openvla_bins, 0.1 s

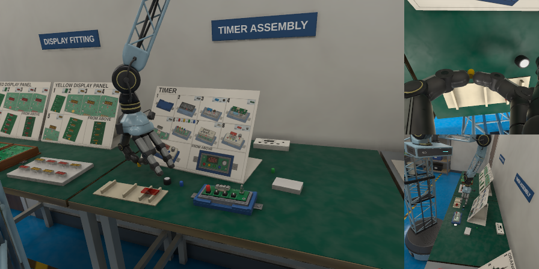R -209 92 901, 6 94 34, 84 13 -52, 4, tips 0 -16 158, 30 109 169, 0 12 161, -30 113 167. Base. Camera 1216, -5 -94 -34

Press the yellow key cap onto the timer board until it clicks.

142 126 117 129 143 134 0 128 128 128 128 127 128 128 128 128 128 128 128 128 128 128
